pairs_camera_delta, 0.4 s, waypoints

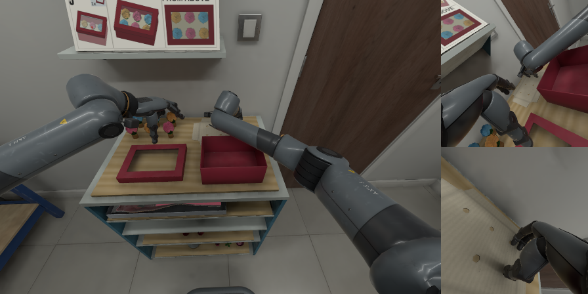R 67 -93 792, 22 69 69, 15 -72 68, 45, tips 17 16 123, 26 78 124, 6 77 124, -13 40 67. L -172 -65 544, 12 56 82, -54 73 -42, 96, tips 17 13 122, 29 -106 123, 6 -107 125, -13 -40 67. Base. Head -2 45. Camera 523, 0 -71 -71

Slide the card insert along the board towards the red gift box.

R: position x=+66 y=+18 z=-10 rotation rx=-1.1 ry=+5.7 rz=+5.5 grip=-1 thumb thumb_x=+0 thumb_y=+0 thumb_z=+0 index index_x=+0 index_y=+0 index_z=+1 middle middle_x=+0 middle_y=+0 middle_z=+0 ring ring_x=+0 ring_y=+0 ring_z=+0 | L: position x=+1 y=-1 z=+0 rotation rx=+0.6 ry=-0.1 rz=+0.1 thumb thumb_x=+0 thumb_y=+0 thumb_z=+0 index index_x=+0 index_y=+0 index_z=+0 middle middle_x=+0 middle_y=+0 middle_z=+0 ring ring_x=+0 ring_y=+0 ring_z=+0 | base forward=+0 left=+0 turn_left=+0.0 | head pan=+0.4 tilt=+0.1
